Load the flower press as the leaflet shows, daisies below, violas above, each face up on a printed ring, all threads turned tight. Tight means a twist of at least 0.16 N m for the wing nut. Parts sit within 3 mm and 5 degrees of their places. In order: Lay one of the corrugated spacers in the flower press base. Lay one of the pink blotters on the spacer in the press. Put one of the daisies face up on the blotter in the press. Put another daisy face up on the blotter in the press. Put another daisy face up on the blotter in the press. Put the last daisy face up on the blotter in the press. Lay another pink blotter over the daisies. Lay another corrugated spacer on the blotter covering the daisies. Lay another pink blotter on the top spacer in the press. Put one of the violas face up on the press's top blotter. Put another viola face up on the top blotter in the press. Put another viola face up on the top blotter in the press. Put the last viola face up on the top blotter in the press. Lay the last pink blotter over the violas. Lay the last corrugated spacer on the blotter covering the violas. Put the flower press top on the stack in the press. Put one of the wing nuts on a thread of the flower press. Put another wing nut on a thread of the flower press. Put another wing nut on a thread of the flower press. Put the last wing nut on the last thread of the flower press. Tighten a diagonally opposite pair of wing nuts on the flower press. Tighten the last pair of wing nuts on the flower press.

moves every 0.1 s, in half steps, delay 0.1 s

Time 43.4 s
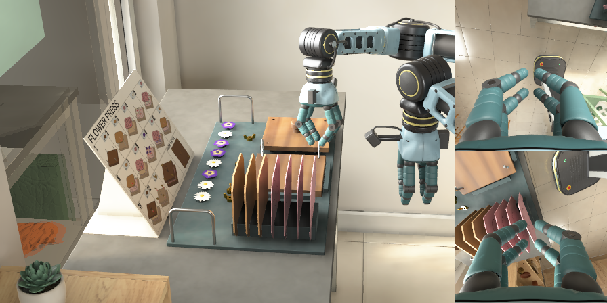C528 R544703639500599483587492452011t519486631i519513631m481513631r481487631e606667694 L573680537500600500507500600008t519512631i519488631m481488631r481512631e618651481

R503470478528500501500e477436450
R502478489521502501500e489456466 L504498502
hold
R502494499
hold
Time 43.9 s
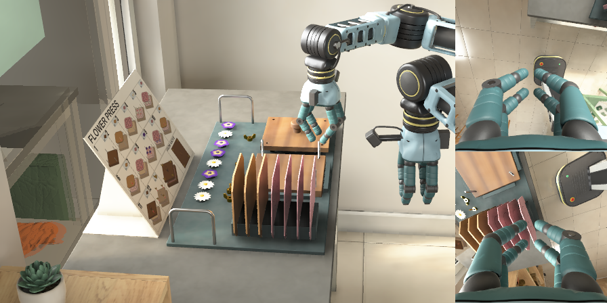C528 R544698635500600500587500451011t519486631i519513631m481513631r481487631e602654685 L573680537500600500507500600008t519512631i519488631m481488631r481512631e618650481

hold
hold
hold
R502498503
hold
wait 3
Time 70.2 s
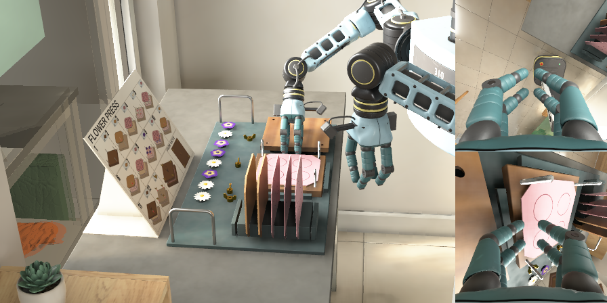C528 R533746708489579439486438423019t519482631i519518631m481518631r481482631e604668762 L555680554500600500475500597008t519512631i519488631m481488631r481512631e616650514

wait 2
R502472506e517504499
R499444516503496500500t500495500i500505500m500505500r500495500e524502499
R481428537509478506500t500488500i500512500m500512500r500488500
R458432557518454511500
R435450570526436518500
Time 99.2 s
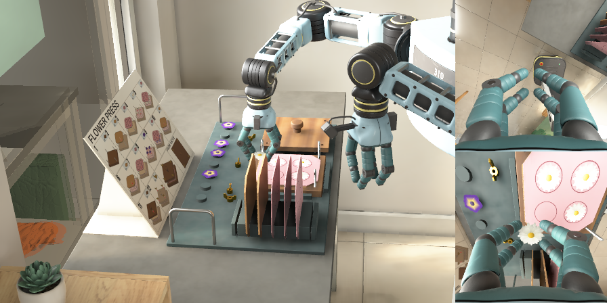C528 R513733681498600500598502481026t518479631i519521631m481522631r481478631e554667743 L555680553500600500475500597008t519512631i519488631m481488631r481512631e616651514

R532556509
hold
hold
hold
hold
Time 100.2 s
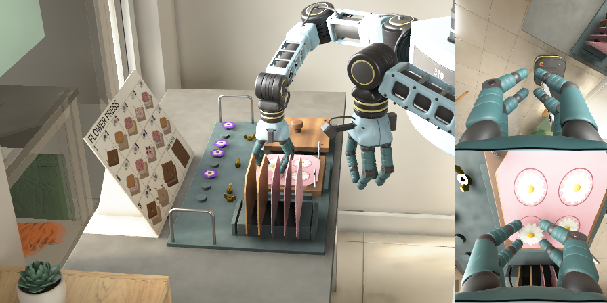C528 R519744682500600500598500481026t518479631i519521631m481522631r481478631e558670746 L555680553500600500475500597008t519512631i519488631m481488631r481512631e616651514

Ri500499500m500499500r500501500
Rt500499500i500501500m500501500r500499500
Rt500497500i500503500m500504500r500496500
Rt500496500i500504500m500504500r500495500
hold
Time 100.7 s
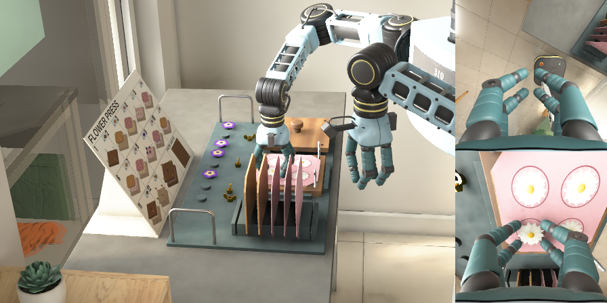C528 R519746682500600500598500481030t518477631i519523632m481524631r481476631e557671746 L555680553500600500475500597008t519512631i519488631m481488631r481512631e616651514

Rt500498500i500504500r500499500
hold
Rt500499500
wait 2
R501472502
R502440499t500506500i500493500m500494500r500506500
R510400487t500512500i500487500m500488500r500512500
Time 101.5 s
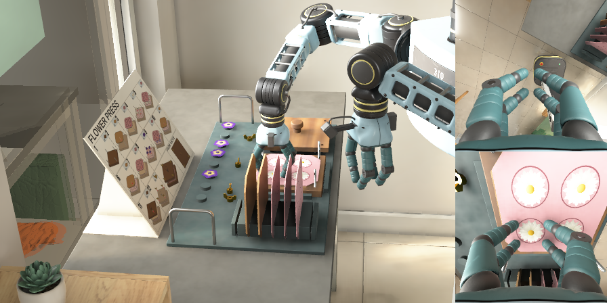C528 R519745682500600500598500481037t518474631i519527632m481527631r481473631e557671746 L555680553500600500475500597008t519512631i519488631m481488631r481512631e616651514

R522374473t500512500m500488500r500512500e494464499
R541362451t500504499i500493498m500493498r500507498
R555364430t500503500i500496500m500496500r500504500
R565372413t500505498i500492497m500493498r500507498
R565382398t500511496i500484493m500485494r500515494
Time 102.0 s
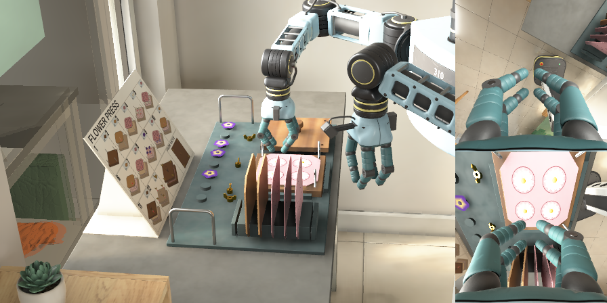C528 R524723676499600500598501481014t518484631i519515631m481515630r481485630e557665746 L555680553500600500475500597008t519512631i519488631m481488631r481512631e616651514

R552406377t500502499i500496499m500497499r500503499
R538436358t500497502i500504502m500504502r500496502e415460379
R517468344
R503494339
R496506352i500503501
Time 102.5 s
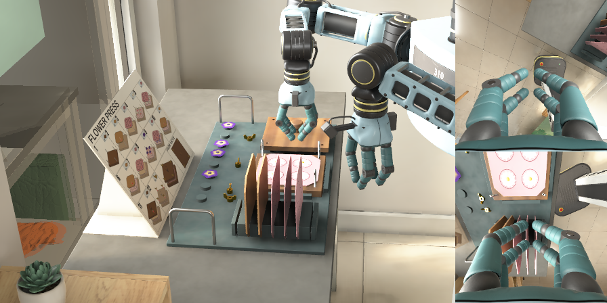C528 R532706653500600501598500482007t518488631i519511630m481512630r481488630e542657728 L555680553500600500475500597008t519512631i519488631m481488631r481512631e616651514

R495512378
R497508420
R500504457
R501502484
hold
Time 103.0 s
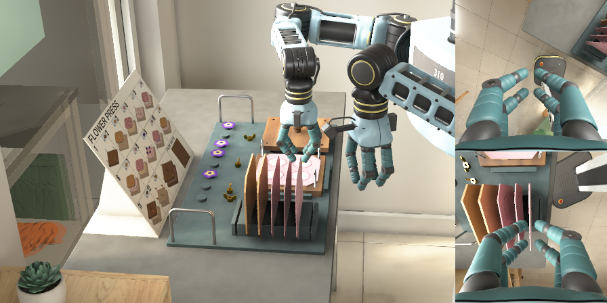C528 R531708630500600501598500482010t518487631i519513631m481513631r481487631e535656707 L555680553500600500475500597008t519512631i519488631m481488631r481512631e616651514

hold
hold
hold
R501514502
R500530503
R497542502
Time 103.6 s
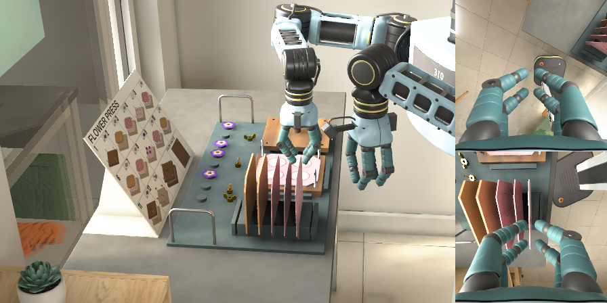C528 R531708630500600500598500481010t518487631i519513631m481513631r481487631e535657706 L555680553500600500475500597008t519512631i519488631m481488631r481512631e616651514

R497544502
R497534502
R500524503
hold
hold
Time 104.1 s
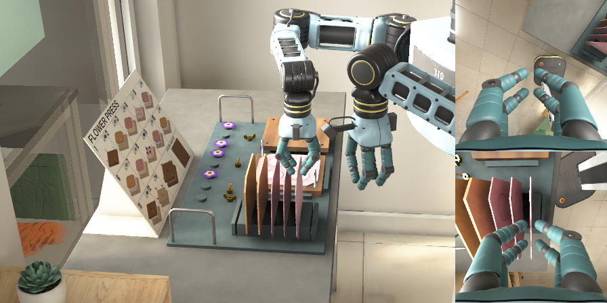C528 R530715630500600500598500481010t518487631i519513631m481513631r481487631e534660706 L555680553500600500475500597008t519512631i519488631m481488631r481512631e616651514

hold
Rt500505500i500495500m500495500r500505500
hold
Rt500505500i500495500m500495500r500505500
Rt500506500i500495500m500495500r500505500
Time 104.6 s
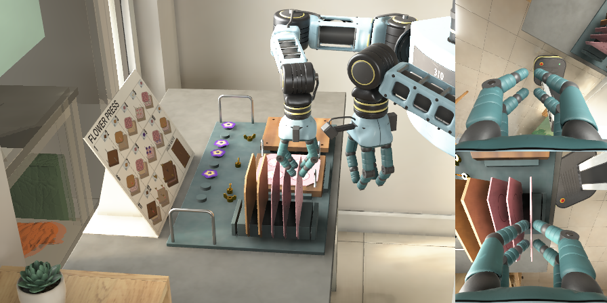C528 R530716630500600500598500481003t518491631i519510631m481510631r481490631e534660706 L555680553500600500475500597008t519512631i519488631m481488631r481512631e616651514

Ri500495500m500495500r500505500
Rt500502498i500496498m500496498r500503498
Rt500505496i500491495m500491495r500507496
Rt500506496i500490494m500490494r500508495
Ri500492496m500491496
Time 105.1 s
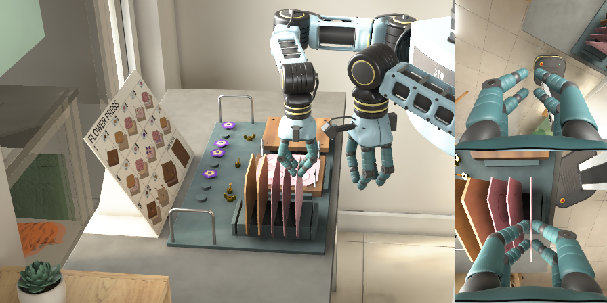C528 R530716630500600500598500482000t518493630i519507630m481507631r481493630e534660706 L555680553500600500475500597008t519512631i519488631m481488631r481512631e616651514

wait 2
R504466505
R504428512
R506384528
R510364550
R519384591
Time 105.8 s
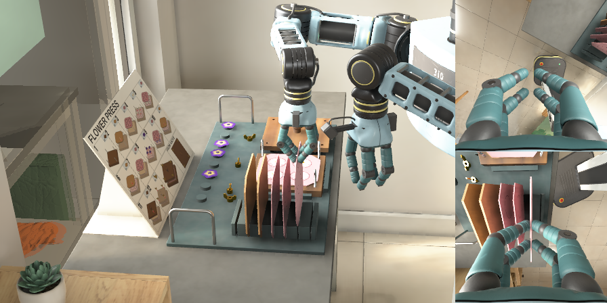C528 R531705632500600500598500481000t518493630i519507630m481507631r481493630e535657708 L555680553500600500475500597008t519512631i519488631m481488631r481512631e616651514

R526422633e547478618
R533460669e568500649
R534484683500502497500e591516662
R528498679495518494500
R521508663488538487500
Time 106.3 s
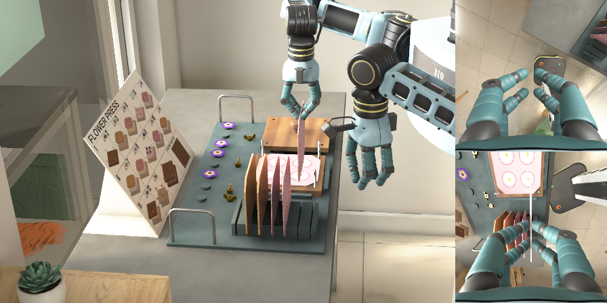C528 R535692659499600498598500481000t518493630i519507630m481507631r481493630e545653730 L555680553500600500475500597008t519512631i519488631m481488631r481512631e616651514

R508514627478560481500
R499518594473574478500
R491520567469582476500
R487520552468586474500
R486520548466586475500
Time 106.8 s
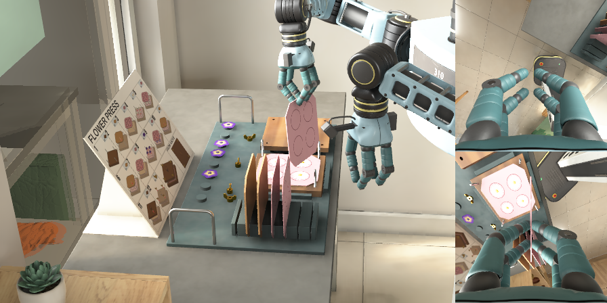C528 R536695680507598480581482444000t518493630i519507630m481507631r481493630e568660753 L555680553500600500475500597008t519512631i519488631m481488631r481512631e616651514

R487520545466586475500
R487520545467586477500
R487522545467586477500
R487522545467586477500e597518519 Le498498501
R487526542467584477500e595518513
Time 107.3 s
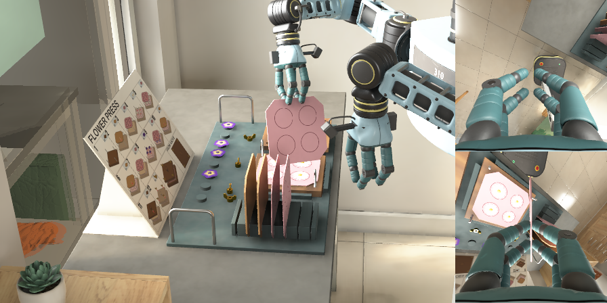C528 R533699688504589455533456417000t518493630i519507630m481507631r481493630e587664761 L555680554500600500475500597008t519512631i519488631m481488631r481512631e616651514

R489544538469578479500
R493564533473568481500
R495582524480548487500
R498586514
R502568506
